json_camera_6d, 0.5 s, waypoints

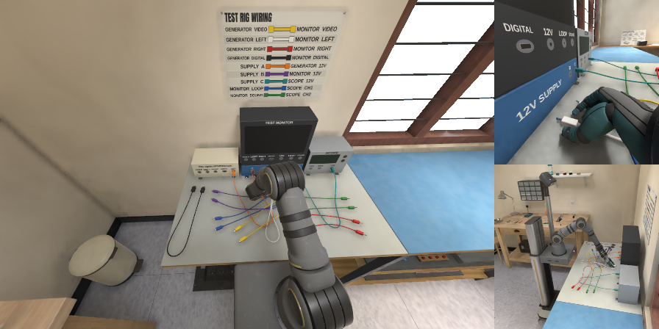R 129 93 903, -3 -4 100, 100 -4 3, 15, tips 13 20 104, 13 59 106, 5 36 63. Base. Head -3 45. Camera 718, 0 -71 -71
{"arm": {"position": [0.129, 0.093, 0.903], "rotation": [-0.035, -0.999, -0.042, 0.999, -0.036, 0.032], "gripper": 0.015, "thumb": [0.013, 0.020, 0.104], "index": [0.013, 0.059, 0.106], "middle": [0.005, 0.036, 0.063]}, "base": [0.000, 0.000, 0.000], "head": [-0.053, 0.784]}

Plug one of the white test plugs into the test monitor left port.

{"arm": {"position": [0.129, 0.096, 0.905], "rotation": [-0.035, -0.998, -0.043, 0.999, -0.037, 0.034], "gripper": 0.008, "thumb": [0.013, 0.025, 0.104], "index": [0.013, 0.052, 0.105], "middle": [0.005, 0.037, 0.062]}, "base": [0.000, 0.000, 0.000], "head": [-0.055, 0.784]}
